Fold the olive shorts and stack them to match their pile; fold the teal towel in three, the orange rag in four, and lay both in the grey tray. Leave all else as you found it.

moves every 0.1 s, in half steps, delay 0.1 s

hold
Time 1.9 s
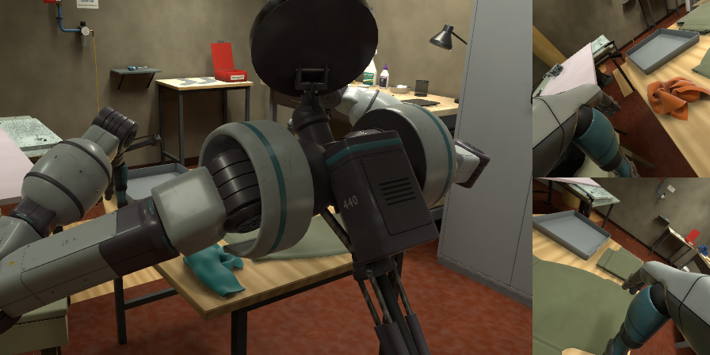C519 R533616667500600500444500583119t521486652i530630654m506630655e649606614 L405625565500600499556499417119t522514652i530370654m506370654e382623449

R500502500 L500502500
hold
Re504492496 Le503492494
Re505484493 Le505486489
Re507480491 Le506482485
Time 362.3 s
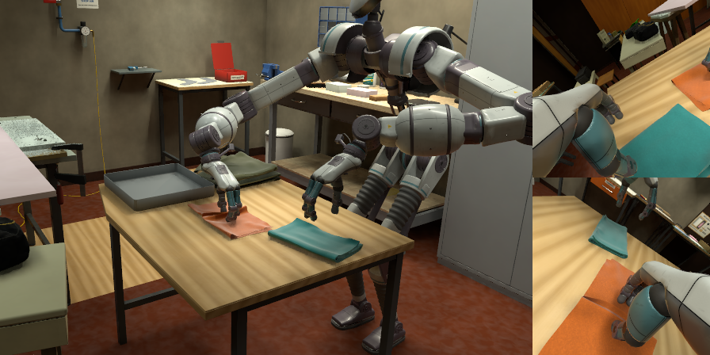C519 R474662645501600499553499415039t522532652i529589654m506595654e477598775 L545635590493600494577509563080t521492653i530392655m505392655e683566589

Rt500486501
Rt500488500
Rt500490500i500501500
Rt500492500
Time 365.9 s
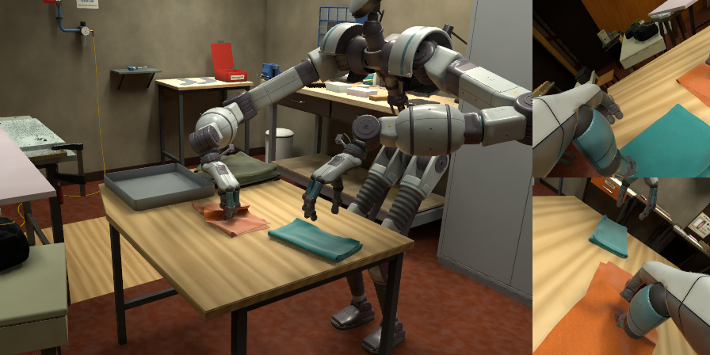C519 R474662645501600499553499415002t523551649i530571652m506576652e477599775 L545635589493600494577509563080t521492653i530392655m505392655e683566589

Rt502517493i499486495m500494499
Rt502518493i499485495
Rt502519492i499484494m501494498
Rt502520492m501494498
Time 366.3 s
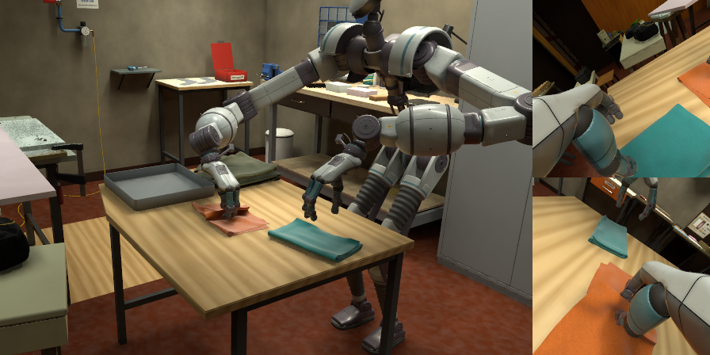C519 R474662645501600499553499415000t522552650i529571653m506572652e477599775 L545635589493600494577509563080t521492653i530392655m505392655e683566589

Ri500483494
hold
Rt502521491i500482493m500494498
Ri500482493
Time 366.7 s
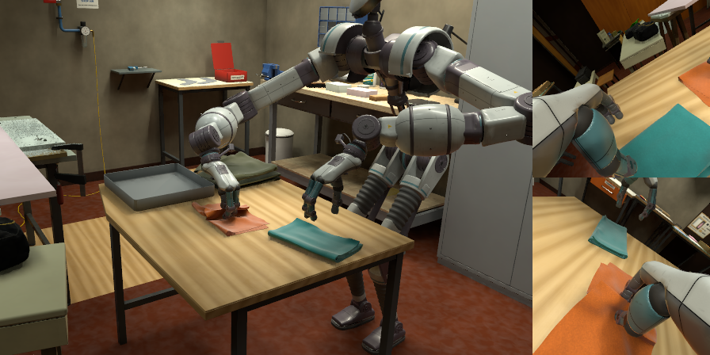C519 R474662645501600499553499415000t523552650i529571654m506570652e477599775 L545635589493600494577509563080t521492653i530392655m505392655e683566589

hold
Ri500481493m500495498
hold
Rt502522491
Rm500496499
hold
Rt502523490i499480492m501495498
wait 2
Rm500495498
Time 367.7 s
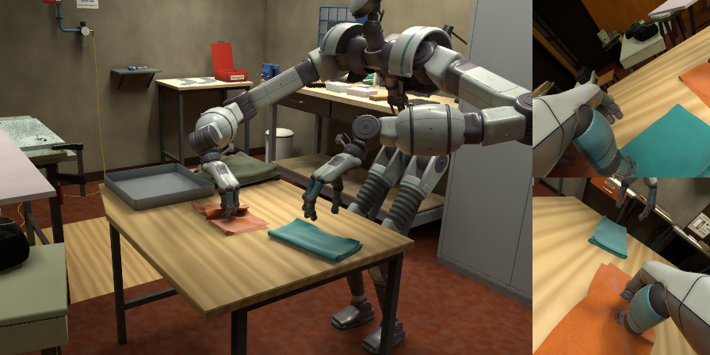C519 R474662645501600499553499415000t522553651i528571654m506568652e477599775 L545635590493600494577509563080t521492653i530392655m505392655e683566589

hold
R498500500
R498490500i501479492
R498478500
R500468500t503524490m500495498
R500464500e488480505
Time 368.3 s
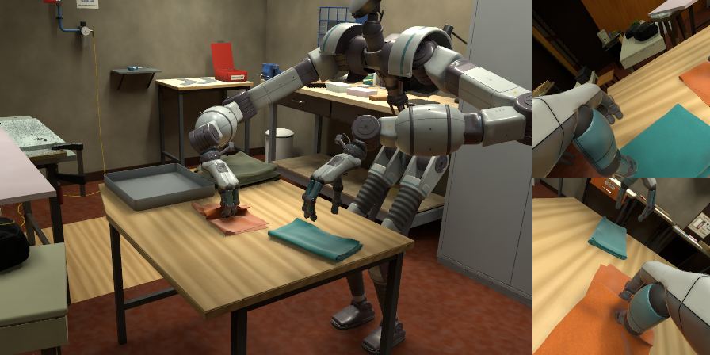C519 R473660645501600499553499415000t522553651i530570655m506567652e477598775 L545635589493600494577509563080t521492653i530392655m505392655e683566589

R502462500m501495498
R500460500t503524489i498479491
R500456500i498478491m501494498
R500454500
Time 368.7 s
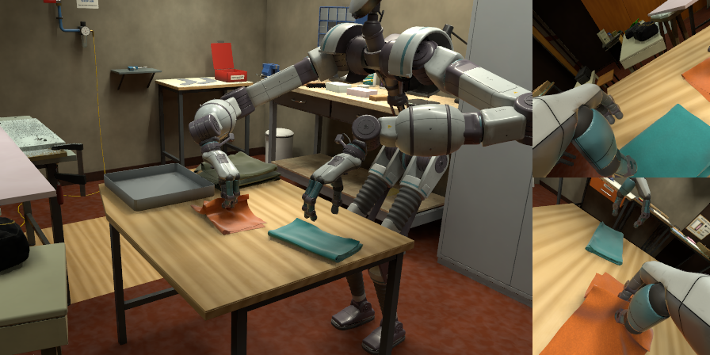C519 R473652645501600499553499415000t522554651i531571655m506567652e475594776 L545635589493600494577509563080t521492653i530392655m505392655e683567589

R500452500
R500450500
R500450500m500494497e490474503
R498450500e490474503
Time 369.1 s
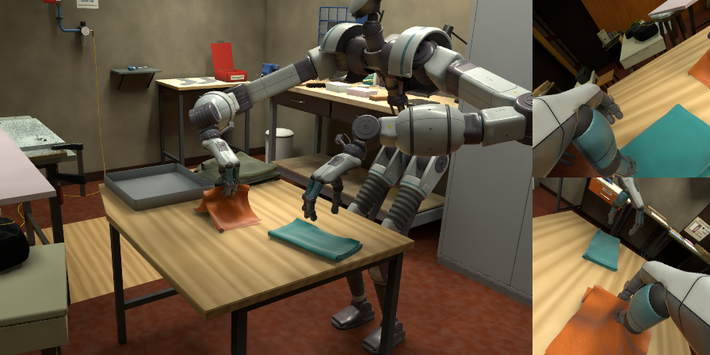C519 R473641645501600499553499415000t523553651i531570655m507567653e473590777 L545635589493600494577509563080t521492653i530392655m505392655e683567589

R498450502500500498500e490476503
R498450504t503525489
R496450504
R494450503498500500500
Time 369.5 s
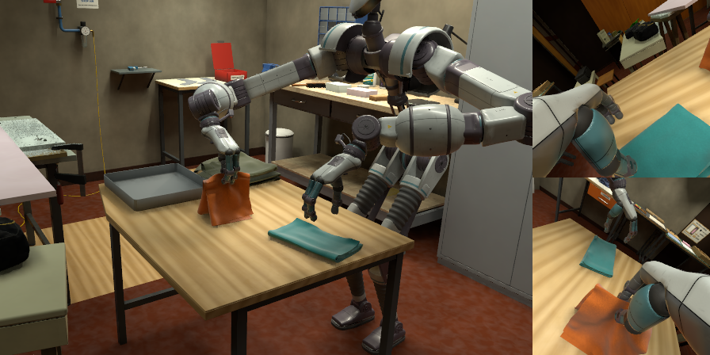C519 R473631646501600499553498415000t522553651i531570655m506566652e471585777 L545635589493600494577509563080t521492653i530392655m505392655e683566589

R494454505
R494456505
R494458505500500498500
R494460505
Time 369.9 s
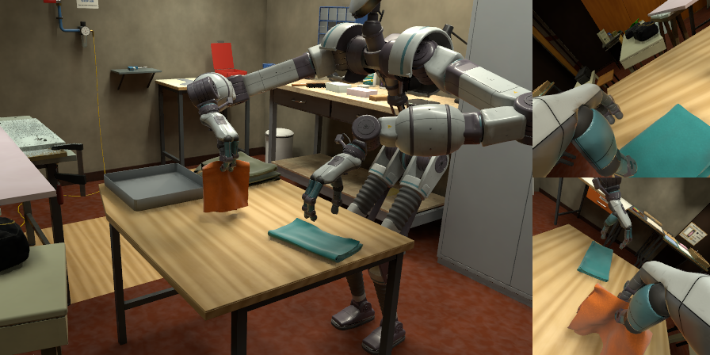C519 R472621647501600498553498415000t522553651i531570655m506566653e469581778 L545635589493600494577509563080t521492653i530392655m505392655e683566589

R494466505e492480503
R496468504e492480503
R496472504e494484503
R496478502
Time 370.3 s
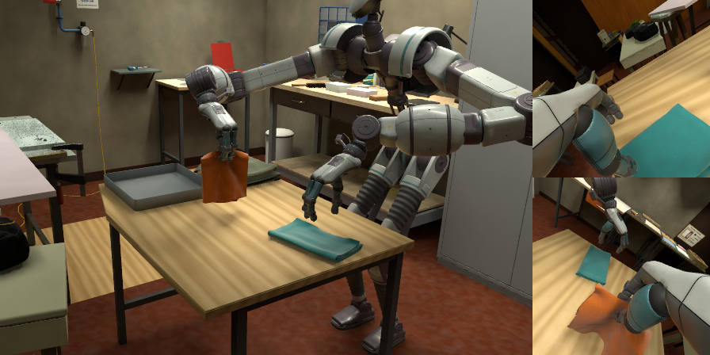C519 R471613648502600498553497415000t522553651i531570655m506566653e468578778 L545635589493600494577509563080t521492653i530392655m505392655e683567589

hold
hold
hold
R500500500
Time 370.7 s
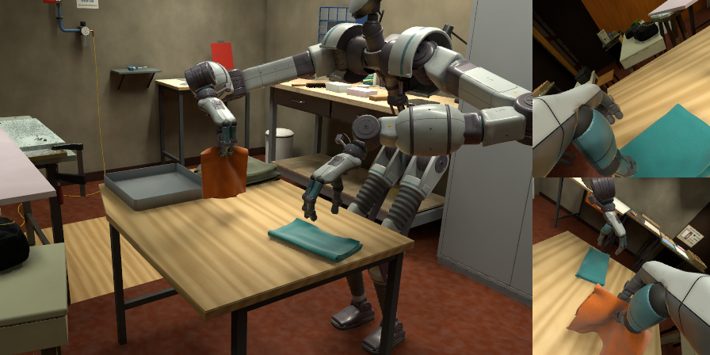C519 R471610648502600498553497415000t522553651i531570655m506566653e467576778 L545635589493600494577509563080t521492653i530392655m505392655e683567589

hold
R500500500498500500500
hold
hold
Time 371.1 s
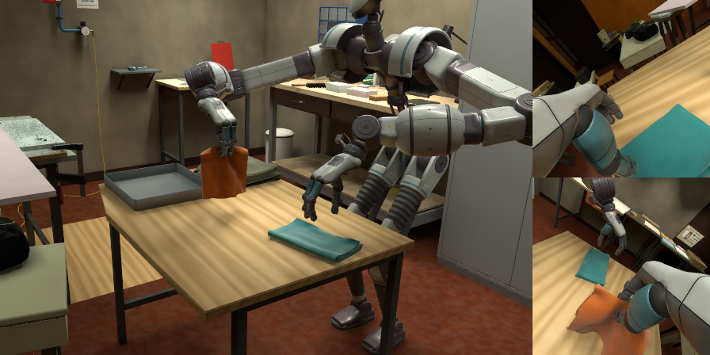C519 R471610648502600497553497415000t522553651i531570655m506567653e467576778 L545635589493600494577509563080t521492653i530392655m505392655e683567589

hold
hold
hold
hold
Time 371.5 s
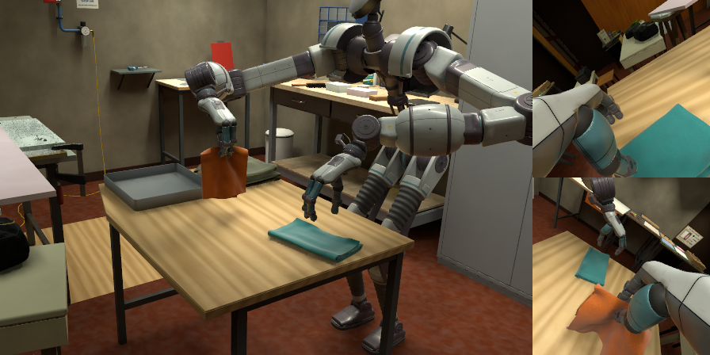C519 R471610648502600497553496415000t522553651i531570655m506566653e467576779 L545635589493600494577509563080t521492653i530392655m505392655e683567589

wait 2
R491500507
R484502516
R478506522500498500500i498478490
R478506522
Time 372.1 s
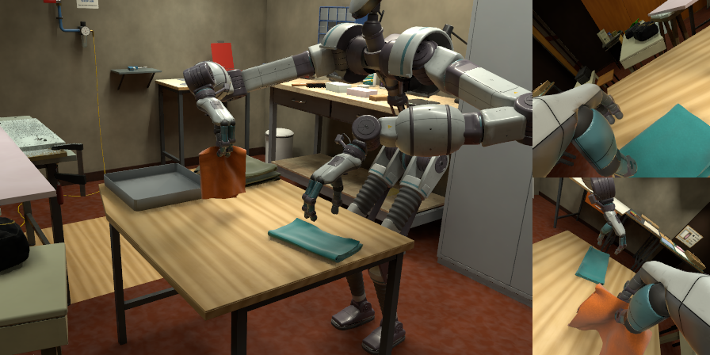C519 R469611649502600497553496415000t522553651i531570655m506566653e467577780 L545635589493600494577509563080t521492653i530392655m505392655e683567589

R474506523
R473506525500498498500
R473508527
R473510529
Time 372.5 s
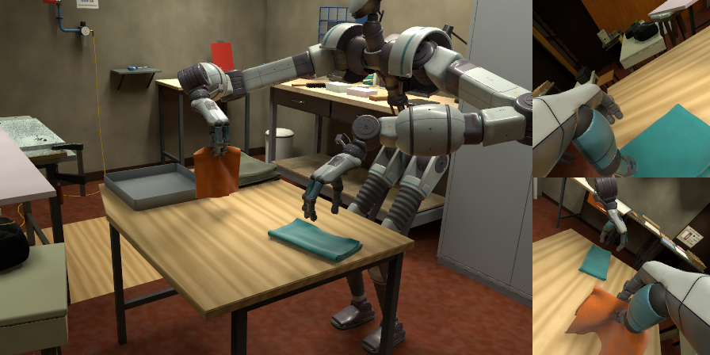C519 R464612654502600497554496416000t523554651i532570655m506566652e467577784 L545635589493600494577509563080t521492653i530392655m505392655e683567589

R471512531500498500500e501498526
R469514533e501498528
R469512533e501500526
R472516535500498500500e501504526
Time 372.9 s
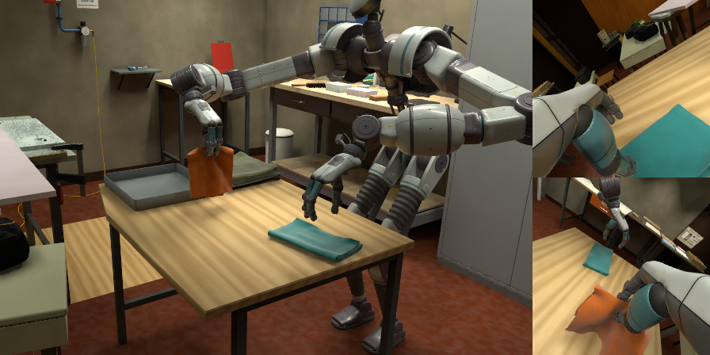C519 R458614661503600496555495417000t523554651i532570655m506566652e468577789 L545635589493600494577509563080t521492653i530392655m505392655e683566589

R468514536498498500500e503504528
R468516538498500498500e505508530
R468518538498500496500e505508530
R468524540498500496500e505510532
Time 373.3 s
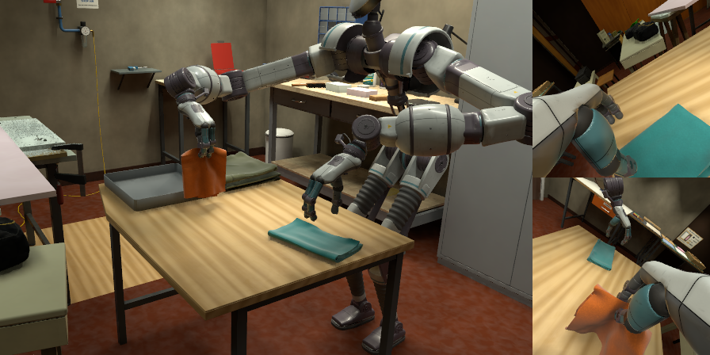C519 R451617669503600495556494417000t523554651i532570655m506566652e468579795 L545635589493600494577509563080t521492653i530392655m505392655e683566589

R468524540496500498500e505510532
R470524539496500498500e507510531
R470526541496500498500e507510527
R470526539498500496500e507508523
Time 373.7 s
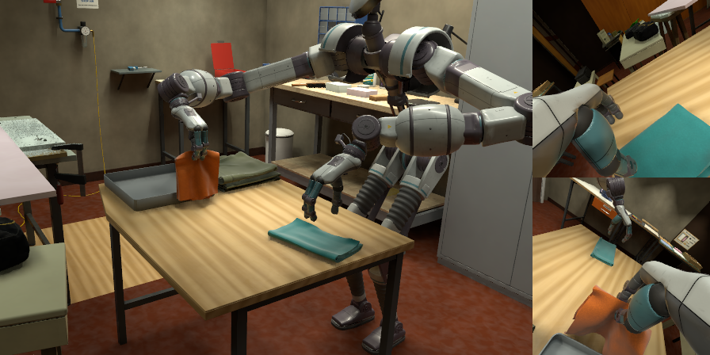C519 R445623677505600492556491418000t523554651i532570655m506566652e469581801 L545635589493600494577509563080t521492653i530392655m505392655e683566589

R470528541496500496500
R470528541496500496500
R470526541494500497500
R470524541493500495500
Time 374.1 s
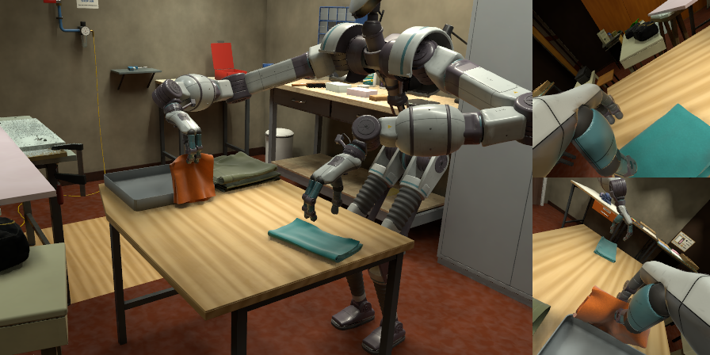C519 R439628686508599489556486418000t523554651i532570655m506566652e471583807 L545635589493600494577509563080t521492653i530392655m505392655e683566589

R472526541493500495500
R472526539493500495500
R474526537493500495500e508508519
R474524537493500495500e508506517
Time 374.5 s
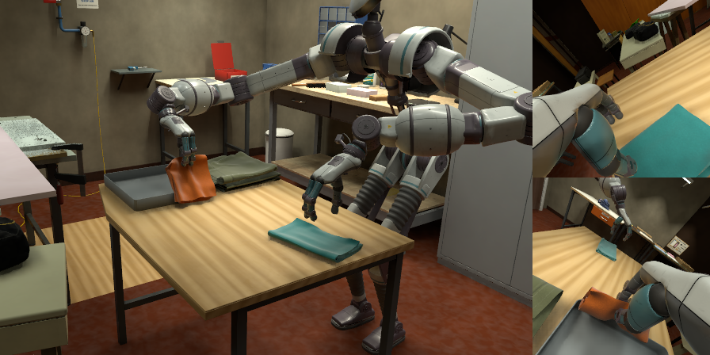C519 R433634694511598483555480419000t523554651i532570655m506566652e473587812 L545635589493600494577509563080t521492653i530392655m505392655e683566589

R476524537493500495500e507510513
R476524535491500495500e507512511
R477526533491500495500
R479524530493500495500
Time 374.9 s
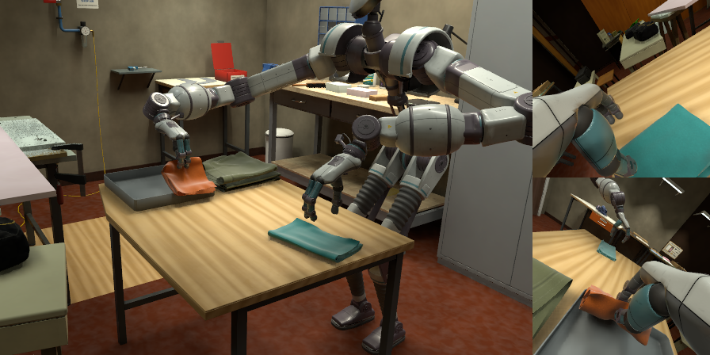C519 R428639702515596478554473420000t523554651i532570655m506566652e475589814 L545635590493600494577509563080t521492653i530392655m505392655e683567589

R481522526493500495500i497478491
R483522526493500495500
R485524526493500495500
R482520524494500497500
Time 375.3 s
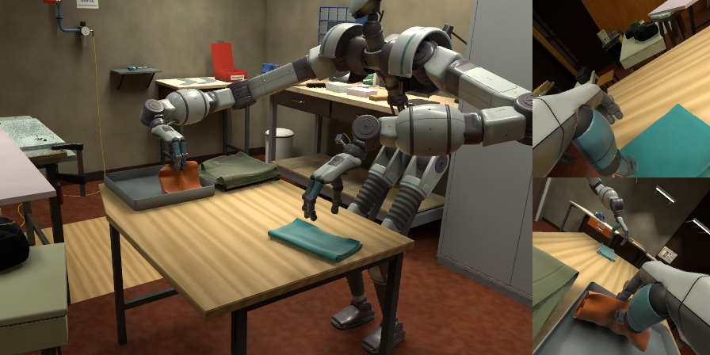C519 R424644708519594472553466422000t523553651i532570655m506566652e476591815 L545635589493600494577509563080t521492653i530392655m505392655e683567589

R484518520496500496500m500494497
R488516517496500496500
R493512511
hold
